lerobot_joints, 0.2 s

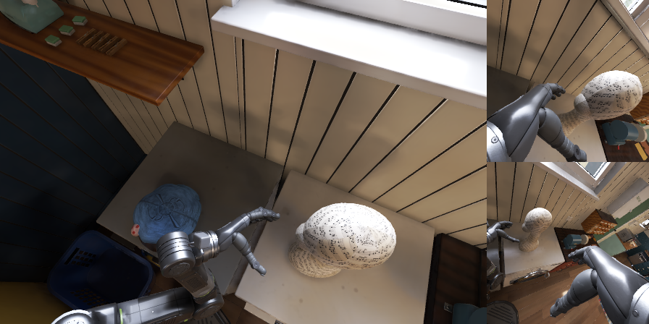R joints 162 1 -86 45 -67 115 -129, 302 7 1506, 0 0 -100, 100 0 0, 96, tips 15 -12 123, 21 106 124, 4 106 125, -13 107 122, -28 104 102. L joints 55 -3 18 128 1 -114 67, 510 265 1205, 72 -59 -36, -58 -80 16, 96, tips 15 22 117, 21 -115 119, 4 -116 119, -13 -116 116, -28 -113 96. Torso joints 293. Camera 430 189 1803, 13 45 -88, 95 -32 -2
{"right_j1.pos": 162.5, "right_j2.pos": 0.7, "right_j3.pos": -86.3, "right_j4.pos": 45.4, "right_j5.pos": -67.4, "right_j6.pos": 115.2, "right_j7.pos": -129.0, "right_grip.pos": 100, "right_thumb_x.pos": 14.9, "right_thumb_y.pos": -12.0, "right_thumb_z.pos": 123.1, "right_index_x.pos": 21.1, "right_index_y.pos": 105.6, "right_index_z.pos": 124.2, "right_middle_x.pos": 3.9, "right_middle_y.pos": 106.3, "right_middle_z.pos": 125.3, "right_ring_x.pos": -12.6, "right_ring_y.pos": 106.7, "right_ring_z.pos": 121.6, "right_little_x.pos": -28.2, "right_little_y.pos": 104.3, "right_little_z.pos": 102.2, "left_j1.pos": 55.0, "left_j2.pos": -3.0, "left_j3.pos": 18.1, "left_j4.pos": 128.5, "left_j5.pos": 1.4, "left_j6.pos": -113.6, "left_j7.pos": 67.1, "left_grip.pos": 100, "left_thumb_x.pos": 14.7, "left_thumb_y.pos": 22.0, "left_thumb_z.pos": 117.3, "left_index_x.pos": 20.7, "left_index_y.pos": -114.7, "left_index_z.pos": 118.5, "left_middle_x.pos": 4.3, "left_middle_y.pos": -116.0, "left_middle_z.pos": 119.4, "left_ring_x.pos": -12.8, "left_ring_y.pos": -115.7, "left_ring_z.pos": 116.2, "left_little_x.pos": -28.4, "left_little_y.pos": -112.8, "left_little_z.pos": 96.1, "t1.pos": 293.2}

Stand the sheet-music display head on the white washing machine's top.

{"right_j1.pos": 162.5, "right_j2.pos": 0.7, "right_j3.pos": -86.3, "right_j4.pos": 45.3, "right_j5.pos": -67.4, "right_j6.pos": 115.3, "right_j7.pos": -129.1, "right_grip.pos": 100, "right_thumb_x.pos": 14.9, "right_thumb_y.pos": -12.0, "right_thumb_z.pos": 123.1, "right_index_x.pos": 21.1, "right_index_y.pos": 105.6, "right_index_z.pos": 124.2, "right_middle_x.pos": 3.9, "right_middle_y.pos": 106.3, "right_middle_z.pos": 125.3, "right_ring_x.pos": -12.6, "right_ring_y.pos": 106.7, "right_ring_z.pos": 121.6, "right_little_x.pos": -28.2, "right_little_y.pos": 104.3, "right_little_z.pos": 102.2, "left_j1.pos": 50.8, "left_j2.pos": 1.3, "left_j3.pos": 25.2, "left_j4.pos": 122.0, "left_j5.pos": 19.0, "left_j6.pos": -104.6, "left_j7.pos": 64.2, "left_grip.pos": 100, "left_thumb_x.pos": 14.7, "left_thumb_y.pos": 13.0, "left_thumb_z.pos": 121.3, "left_index_x.pos": 20.7, "left_index_y.pos": -111.7, "left_index_z.pos": 119.5, "left_middle_x.pos": 4.4, "left_middle_y.pos": -115.0, "left_middle_z.pos": 119.4, "left_ring_x.pos": -12.8, "left_ring_y.pos": -114.7, "left_ring_z.pos": 116.8, "left_little_x.pos": -28.4, "left_little_y.pos": -112.0, "left_little_z.pos": 97.3, "t1.pos": 293.0}
